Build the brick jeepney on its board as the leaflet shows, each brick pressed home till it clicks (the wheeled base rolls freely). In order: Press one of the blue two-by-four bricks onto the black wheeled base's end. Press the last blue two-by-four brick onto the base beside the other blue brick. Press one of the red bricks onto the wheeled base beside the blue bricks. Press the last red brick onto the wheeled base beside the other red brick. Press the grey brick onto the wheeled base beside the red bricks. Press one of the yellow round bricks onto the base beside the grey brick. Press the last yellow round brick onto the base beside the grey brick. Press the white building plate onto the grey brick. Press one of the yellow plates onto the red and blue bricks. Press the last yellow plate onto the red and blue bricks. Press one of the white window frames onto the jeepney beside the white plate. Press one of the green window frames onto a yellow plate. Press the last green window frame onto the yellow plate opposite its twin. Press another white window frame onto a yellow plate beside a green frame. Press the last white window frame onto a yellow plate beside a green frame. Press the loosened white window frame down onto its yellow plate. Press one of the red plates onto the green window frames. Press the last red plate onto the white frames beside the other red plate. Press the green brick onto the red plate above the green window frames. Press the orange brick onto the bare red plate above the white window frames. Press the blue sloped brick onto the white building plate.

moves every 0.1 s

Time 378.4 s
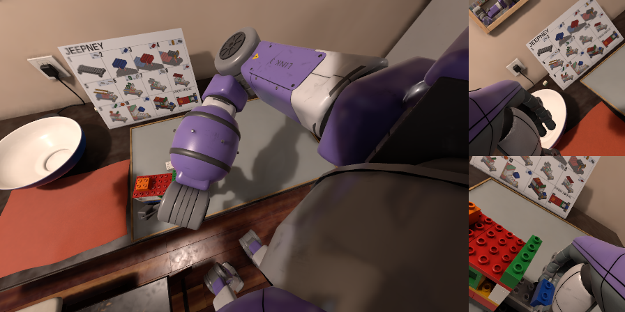C561 R471616290497600501487498599026t515527624i524567625m506567625r490543556e505547328 L373558264500600500520500402024t515473624i524433626m507434625r490460566e394529172 E459561

R502510499
hold
R502509499
R501505500t502520494i498490497m499489497
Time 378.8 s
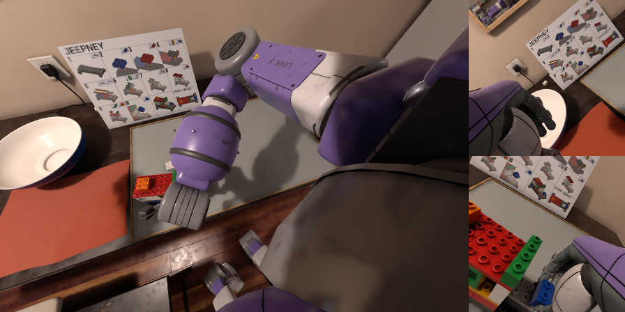C561 R472616290497600501487498599026t515527624i524567625m506567625r490543556e505547328 L373558264500600500520500402024t515473624i524433626m507434625r490460566e394529172 E459561

R500500500500500500500t502518495i498491498m499490497
R500498500500500500500t502517495i499492498m500491497
R501496499t502517496e498495501
R501496499499500500500t501516496i499492498m500492497
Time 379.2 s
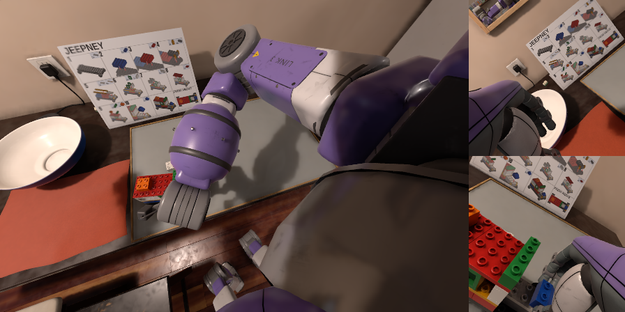C561 R472615289498600501487499599027t515526624i524568625m507567625r490543556e505546328 L373557264500600500520500402024t515473624i524433626m507434625r490460566e394529171 E459561

Rt501515496i499493498m499492498
hold
hold
hold
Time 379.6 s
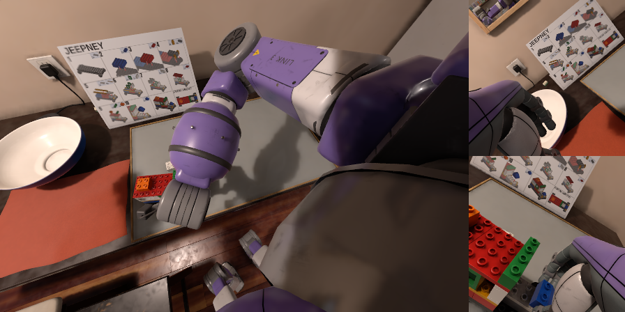C561 R472615289498600500487499599027t515526624i524568625m506567625r490543556e505546328 L373557264500600500520500402024t515473624i524433626m507434625r490460566e394529171 E459561

R499502500501500498500t501522494i499490498m500489496
R499503500502500497500t502525492i499488497m500487495
R499502501t502526492
R500501502
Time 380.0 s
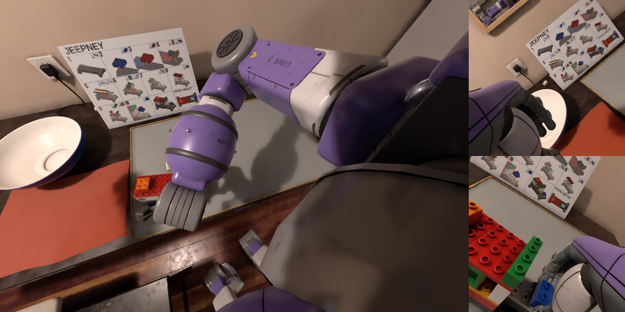C561 R472616290500600502487498599026t515526624i524567625m507567625r490543556e504546327 L373558264500600500520500402024t515473624i524433626m507434625r490460566e394529172 E459561

R500501500
R500501497
R500501499
R500501502
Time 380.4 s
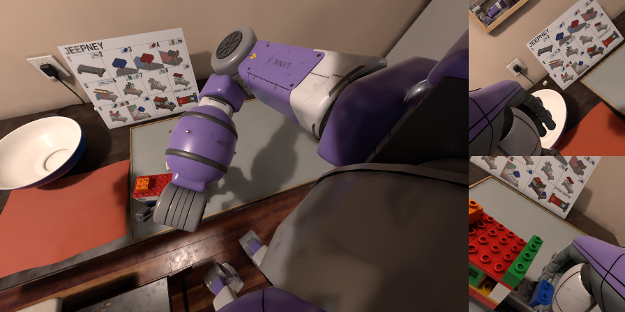C561 R472616289500600502487498599026t515526624i524567625m507567625r490543556e504546327 L373558264500600500520500402024t515473624i524433626m507434625r490460566e394529172 E459561

hold
R500502500
R500504500
R500507500
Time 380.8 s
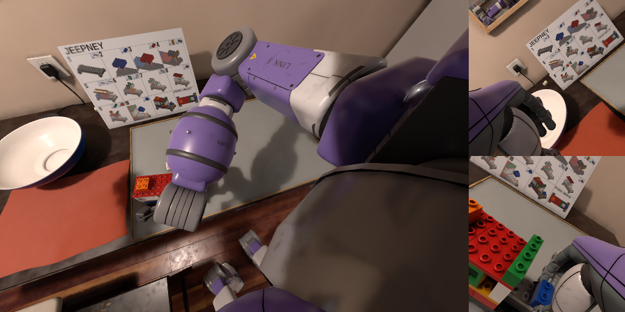C561 R472616289500600502487498599026t515526624i524567625m507567625r490543556e504547327 L373558264500600500520500402024t515473624i524433626m507434625r490460566e394529172 E459561

R501509500
R501509500500499500500
R501508500
hold
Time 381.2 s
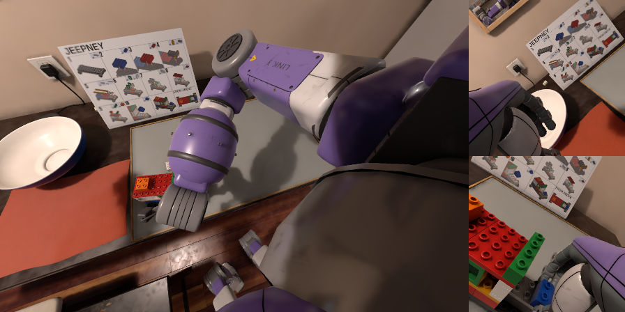C561 R471617290499600502487497599026t515526624i524567625m507567625r490543556e504547327 L373558264500600500520500402024t515473624i524433626m507434625r490460566e394529172 E459561

hold
hold
R501504500t501513497i499494499m499493498
R500501500500500500500t500499500i500499500m500499500
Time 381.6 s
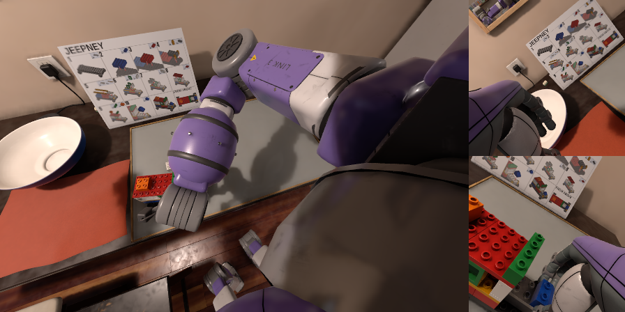C561 R471617289500600502487498599027t515526624i524568625m506567625r490543556e504547327 L373558264500600500520500402024t515473624i524433626m507434625r490460566e394529172 E459561

R500500500i500501500m500501500
Rt500499500i500502500m500502500
Rt500499500i500502500m500502500
R500501500t500498500i500503500m500502500
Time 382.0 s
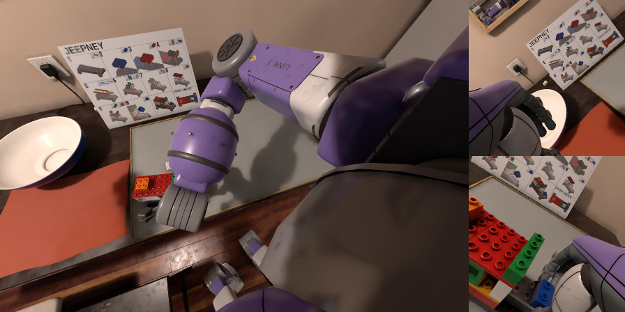C561 R472617289499600502487498599032t515523624i524570625m507570625r490543556e504547327 L373557264500600500520500402024t515473624i524433626m507434625r490460566e394529172 E459561

Rt500493500i500507500m500507500r500499504
Rt500494500r500498506
Rr500497507
Ri499501500r500499505
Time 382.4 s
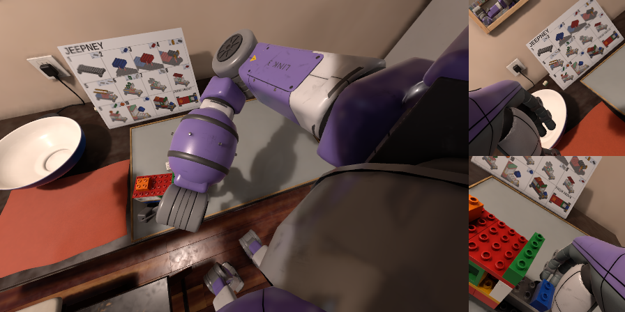C561 R471617289499600502487497599044t515518624i524577626m507576625r490540563e504547327 L373557264500600500520500402024t515473624i524433626m507434625r490460566e394529172 E459561

R500498501r500500504 L500502500
R501486504500498500500e501487504 L500511500
R501474509500496500500 L500522500
R498468520500492500500 L500533500
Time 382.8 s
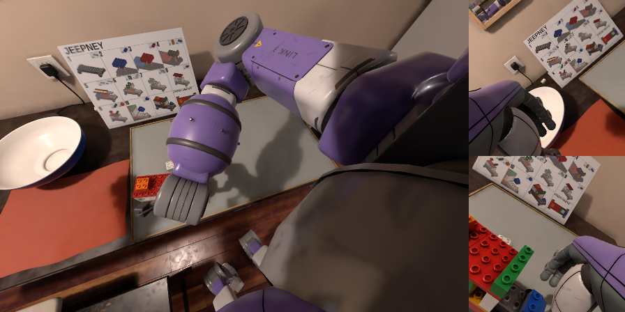C561 R472610292499600502482497598044t515517624i523576625m507576625r490541566e506542329 L373564264500600500520500402024t515473624i524433626m507434625r490460566e394530171 E459561

R496469532499488500500 L500541500
R495474542499485500500e546457520 L500545500
R497481546500483500500e554461517 L500544500
R504485545500482500500 L500538500501500501500e501505499
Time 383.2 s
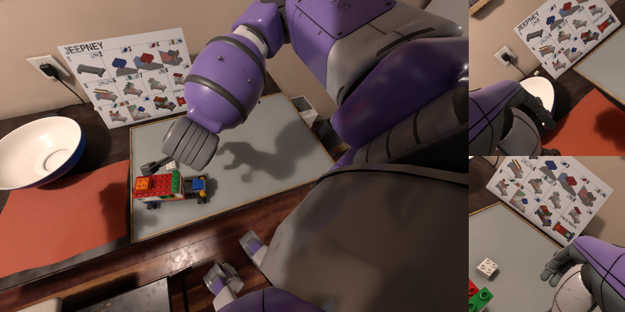C561 R470599310499600502460498592044t515517624i523576625m506576625r490541566e524525337 L373582264500600500520500402024t515473624i524433626m507434625r490460566e395534169 E459561

R511488544500482500500 L500533500
R517491539500483500500 L500525500
R519494535500483500500e570500494 L501521500
R518494534500482500500e566507488 L500511500
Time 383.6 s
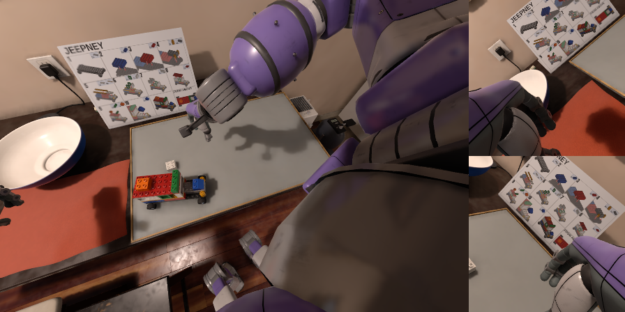C561 R477596326499600501438499578044t515517624i523576625m506576625r490541566e553520338 L373593264500600500520500402024t515473624i524433626m507434625r490460566e396536169 E459561

R515495536500482499500e557509486
R512497538500482499500
R509498539499482500500
R508496541500482500500
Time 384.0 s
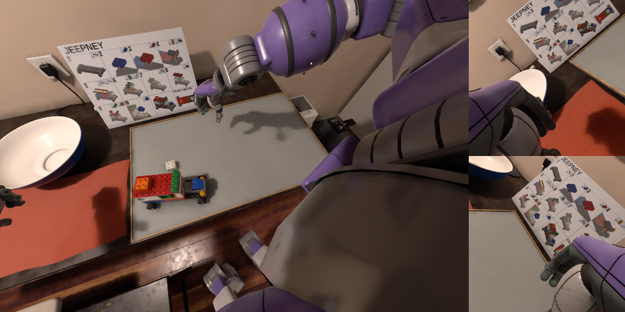C561 R482594343500600500419500559044t515517624i523576625m506576625r490541566e572522332 L373592264500600501520501402024t515473624i524433626m507434625r490460566e396536169 E459561

R508497541500482500500e514501493
R508497539500483500500
R507497537500484500500
R506497530500487500500
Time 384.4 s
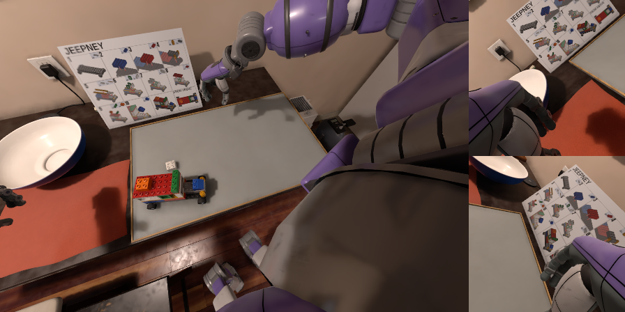C561 R485593359500600500408500539044t515517624i523576625m506576625r490541566e576522331 L373593264500600500520501402024t515473624i524433626m507434625r490460566e395536169 E459561

R504498523501490500500
R502499512501494500500
R501500504
R500500500
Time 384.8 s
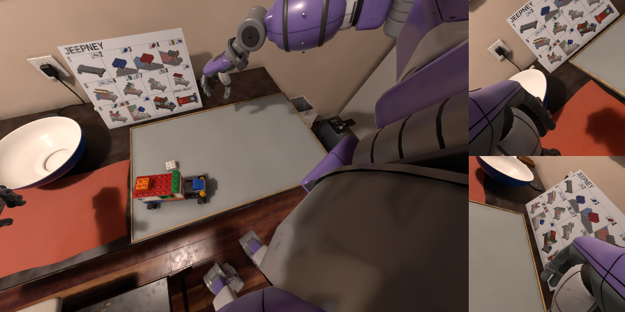C561 R486593363500600500405500532044t515517624i523576625m506576625r490541566e575522331 L373593264500600500520501402024t515473624i524433626m507434625r490460566e395536169 E459561

hold
hold
hold
hold
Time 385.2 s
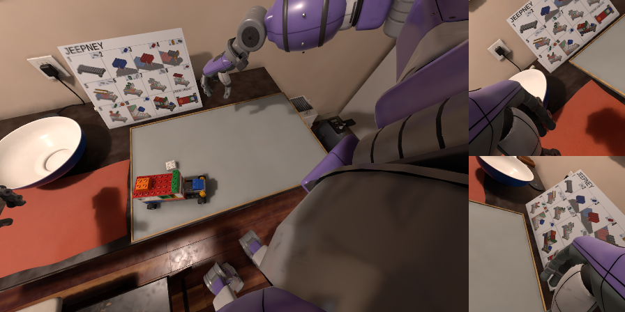C561 R486593363500600500405500532044t515517624i523576625m506576625r490541566e575522331 L373593264500600500520501402024t515473624i524433626m507434625r490460566e395536169 E459561

hold
hold
hold
hold
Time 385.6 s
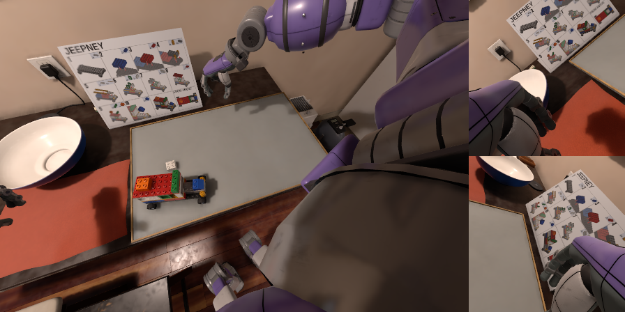C561 R486593363500600500405500532044t515517624i523576625m506576625r490541566e575522331 L373593264500600500520501402024t515473624i524433626m507434625r490460566e395536169 E459561

done
